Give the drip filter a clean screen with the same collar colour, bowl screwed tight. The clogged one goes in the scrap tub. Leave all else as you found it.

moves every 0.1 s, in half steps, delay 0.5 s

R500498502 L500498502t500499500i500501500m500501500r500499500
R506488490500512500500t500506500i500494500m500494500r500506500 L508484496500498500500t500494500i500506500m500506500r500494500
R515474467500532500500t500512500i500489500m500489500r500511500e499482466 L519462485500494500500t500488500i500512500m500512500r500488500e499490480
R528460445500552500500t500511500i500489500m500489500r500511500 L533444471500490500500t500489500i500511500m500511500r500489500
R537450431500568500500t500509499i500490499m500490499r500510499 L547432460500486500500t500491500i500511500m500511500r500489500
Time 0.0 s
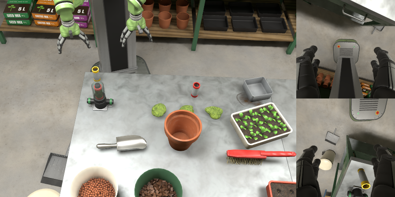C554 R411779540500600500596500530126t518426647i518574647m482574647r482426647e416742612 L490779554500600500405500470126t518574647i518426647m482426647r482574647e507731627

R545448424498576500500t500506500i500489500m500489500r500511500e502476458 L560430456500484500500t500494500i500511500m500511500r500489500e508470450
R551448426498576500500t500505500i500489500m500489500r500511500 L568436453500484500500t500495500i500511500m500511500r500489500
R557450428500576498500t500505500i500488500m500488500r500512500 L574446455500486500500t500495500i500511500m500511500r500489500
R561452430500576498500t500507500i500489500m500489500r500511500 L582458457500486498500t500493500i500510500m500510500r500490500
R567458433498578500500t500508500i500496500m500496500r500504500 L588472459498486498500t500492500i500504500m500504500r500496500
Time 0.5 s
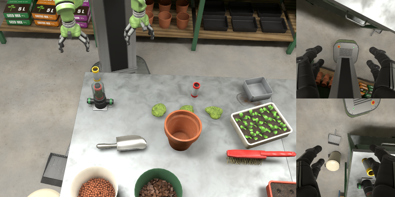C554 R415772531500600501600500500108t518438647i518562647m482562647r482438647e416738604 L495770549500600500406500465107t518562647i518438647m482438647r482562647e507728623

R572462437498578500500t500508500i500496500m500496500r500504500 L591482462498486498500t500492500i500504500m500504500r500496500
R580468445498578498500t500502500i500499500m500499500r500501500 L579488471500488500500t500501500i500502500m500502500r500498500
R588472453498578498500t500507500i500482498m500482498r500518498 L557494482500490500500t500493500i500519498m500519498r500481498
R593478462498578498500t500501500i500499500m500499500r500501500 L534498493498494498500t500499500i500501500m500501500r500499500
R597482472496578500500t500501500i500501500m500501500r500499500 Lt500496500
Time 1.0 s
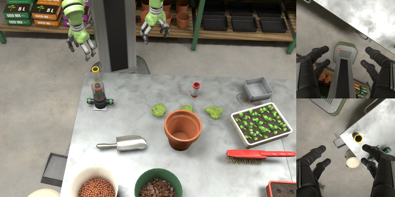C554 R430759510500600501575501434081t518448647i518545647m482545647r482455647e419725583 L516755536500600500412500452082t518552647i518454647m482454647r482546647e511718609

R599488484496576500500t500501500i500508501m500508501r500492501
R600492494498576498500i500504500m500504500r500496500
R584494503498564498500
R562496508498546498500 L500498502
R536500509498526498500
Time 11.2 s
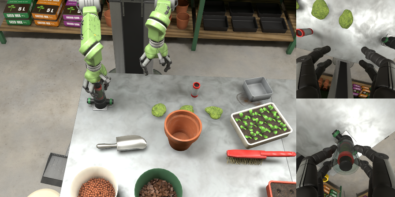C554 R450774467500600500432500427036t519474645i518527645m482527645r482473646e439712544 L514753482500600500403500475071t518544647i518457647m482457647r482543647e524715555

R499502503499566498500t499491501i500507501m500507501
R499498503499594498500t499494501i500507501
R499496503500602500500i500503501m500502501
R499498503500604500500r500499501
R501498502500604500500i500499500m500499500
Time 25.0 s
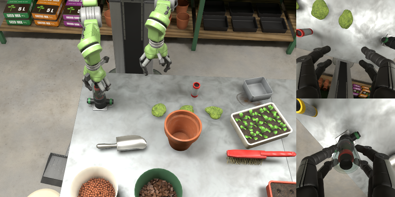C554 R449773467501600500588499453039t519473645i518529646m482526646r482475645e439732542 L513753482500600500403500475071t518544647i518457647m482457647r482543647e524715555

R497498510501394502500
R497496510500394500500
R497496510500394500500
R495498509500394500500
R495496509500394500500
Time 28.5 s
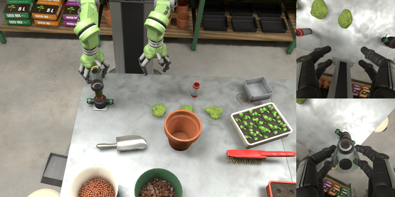C554 R449750468500600500419500441039t519473645i518528646m482526645r482475645e439704544 L511753481500600500403500475065t518541647i518460647m482460647r482540647e523716554

R393498506499526503500i501451472m501455474r501544476 L405506482t500505502i500492503m500492503r500508503
R395498505499526503500i501451472m501455474r501544476 L406506481t500504502
R400496508500524500500i501451472m501455475r501544477 L406506481
R421496506500518500500i501451472m501455475r501544477 L406506481
R446498504501514502500i501451471m501455474r501544476 L414506483
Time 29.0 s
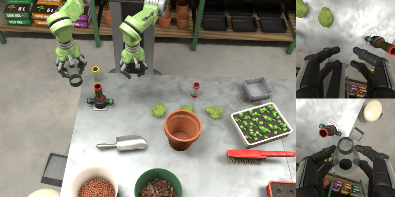C554 R423745469501600500407501463039t519473645i518528646m482526646r482475645e428701544 L487755476501600500403501475025t518522644i518481644m482481644r482519644e512716545

R474498504i501451471m501455474r501544476 L435504487
Ri501451472m501455475r502544477 L458502493
Ri501451472m502455475r502544477 L482500498
Ri501451472m502455475r502544477
Ri502451471m502455474r502544476 L503496503
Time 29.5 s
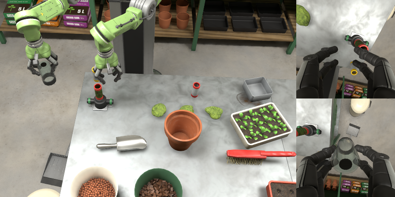C554 R396745470501600500401501485039t519473645i518528646m482526646r482475645e416700543 L461758470501600501403501475037t518527647i518474646m482474646r482526646e497712536

Ri502451471m502455474r502544476
Ri502451472m502455475r502544477
Ri502451472m502455475r502544477
R503498501i502451472m502455475r502544477 L503498503
R505498502i502451471m502455474r502544476 L505498502
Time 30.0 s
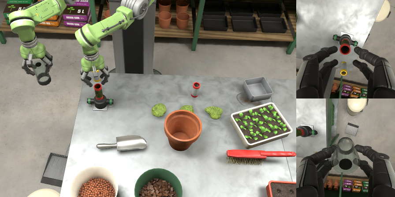C554 R392745470500600500401500488039t519473645i518528646m482526646r482475645e414699542 L449759468501600500403501475037t518527647i518474647m482474647r482527647e491708532

R505498502i502451471m502455474r502544476
Ri502451472m502455475r502544477
Ri502451472m502455475r502544477
Ri502451472m502455475r502544477
Ri502451471m502455474r502544476 L504510505t500495500i500505500m500505500r500495500
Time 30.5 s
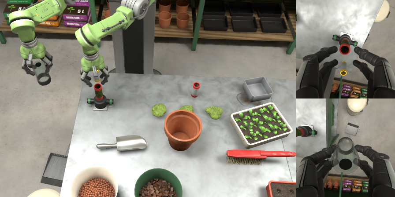C554 R392745470500600500401500488039t519473645i518528646m482526646r482475645e414699542 L449759467500600500403500475037t518527647i518473647m482473647r482527647e491708532

Ri502451471m502455474r502544476 L504532505t500496499i500505499m500505499r500495499
Ri502451472m502455475r502544477 L504546505t500498500i500502500m500502500r500498500
Ri502451472m502455475r502544477 L504546505t500498499i500503499m500503499r500497499
Ri502451472m502455475r502544477 L503534503t500494498i500507498m500507498r500493498
Ri502451471m502455474r502544476 L503516503t500496500i500504500m500504500r500496500
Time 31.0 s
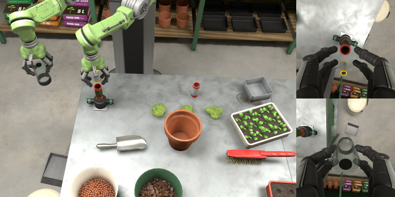C554 R392745470500600500401500488039t519473645i518528646m482526646r482475645e414699542 L449759467500600500403500475037t518526647i518474647m482474647r482526647e491708532

Ri502451471m502455474r502544476
Ri502451472m502455475r502544477 L503500503t500498502i500502502m500501502r500498502
Ri502451472m502455475r502544477 Lt500497501i500503501m500503501r500497501
Ri502451472m502455475r502544477 L503500503t500495500i500504500m500504500r500496500
Ri502451471m502455474r502544476 Lt500497499i500504499m500504499r500496499
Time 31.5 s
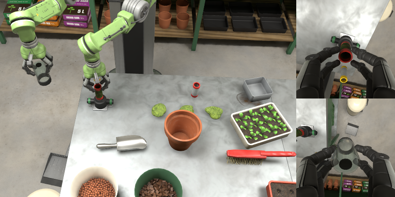C554 R392745470500600500401500488039t519473645i518528646m482526646r482475645e414699542 L450769468500600500403500475023t518519645i518481645m482481645r482519645e491713533

Ri502451471m502455474r502544476 L503498503t500493497i500510496m500509496r500490496
Ri502451472m502455475r502544477 L503482503t500491496i500514494m500514494r500486494
Ri502451471m502455475r502544477 L501456504
Ri502451471m502455475r502544477 L520444507t500492497i500512495m500511496r500488495
Ri502451471m502455475r502544477 L554452511500498500500
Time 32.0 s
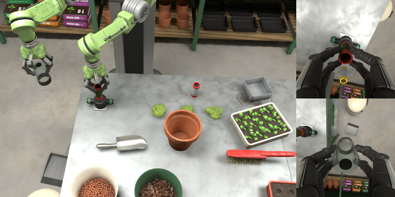C554 R392745470500600500401500488039t519473645i518528646m482526646r482475645e414699542 L450770468500600500403500475016t518515647i518484647m482484647r482516647e491713533

Ri502451471m502455475r502544477 L583470514t499491497i500513495m500512496r500486495
Ri502451471m502455475r502544477 L603488515
R503498503498500501500i502451471m502455475r502544477 L611498514502498499500i500514495
R503498503t499535483i502451471m502455475r502544477 L612500516m500513495
Ri502451471m502455475r502544477 L610500517
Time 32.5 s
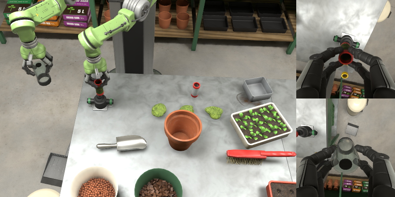C554 R392745470500600500401500488039t519473645i518528646m482526646r482475645e414699542 L453761468500600499403500475009t519512645i518487645m482488645r482513645e492711533

Ri502451471m502455475r502544477 L610500517t499493497i500512495m500511496r500488495
Ri502451471m502455475r502544477 L610500517502498499500i500511496m500509496r500489496
Ri502451471m502455475r503544477 L612500516t499494497i500510496r500490496
Ri502451471m503455475r503544477 L612500516i500509497m500508497r500491497
Ri502451471m503455475r503544477 L612502516501498497500t500495498
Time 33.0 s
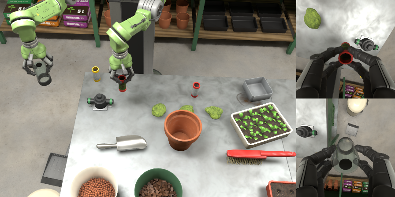C554 R392745470500600500401500488039t519473645i518528646m482526646r482475645e414700543 L480759471499600499404499474008t519512646i518488646m482488645r482512645e507717540

Ri502451471m503455475r503544477 L609502515t500493498i500511496m500509497r500490496
Ri502451471m503455475r503544477 L609500515t499493497i500512495m500510496r500489495
Ri503451471m503455475r503544477 L610500517t499492497m500511496r500488495
Ri503451471m503455475r503544477 L608500517500498500500t499493498i500511496m500509497r500490496
Ri503451471m503455475r503544477 L607498515t499494498i500510497m500508497
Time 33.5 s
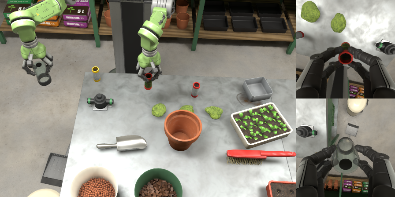C554 R392745470500600500401500488039t519473645i518528646m482526646r482475645e414700542 L509759475499600500404499473009t519512646i518487646m482488645r482512646e521720548

Ri503451471m503455475r503544477 L607498515t499495498i500509497r500492497
Ri503451471m503455475r503543477 L607500515501498497500t499496498i500507497m500506498r500494498
Ri503451471m503455475r503543477 L605500514t499497499i501505498m501503499r501496499
Ri503451471m503455475r503543477 L605500516t499498499i501504498m501502499r501497499
Ri503451471m503455475r503544477 L605498516i501504499
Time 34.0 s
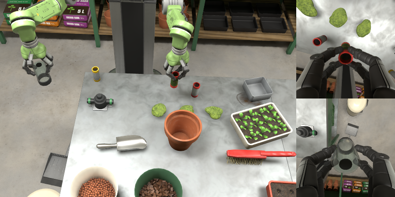C554 R392745470500600500401500488039t519473645i518528646m482526646r482475645e414700542 L539759479499600500404499471009t519512646i518487646m482488646r482512646e533719553

Ri503451471m503455475r503543477 L607498515499498498500i501504499
Ri503451471m503455475r503543477 L605498516t500497499i501505499m501504499r501495499
Ri503451471m503455475r503543477 L605498516t500496498i501507497m501506498r501494498
Ri503451471m503455475r503543477 L605498516499498498500
Ri503451471m503455475r503543477 L605498516t499496499i501506498m501505499
